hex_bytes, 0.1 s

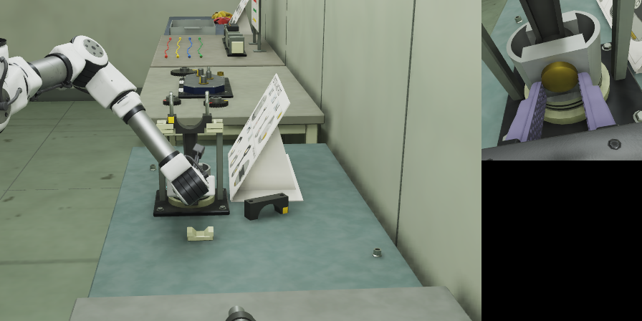R -123 571 1602, -6 33 94, 100 0 7, 34. Base. Camera 641, 0 30 95, 100 0 0

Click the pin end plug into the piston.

802800806800800800FDD800800800
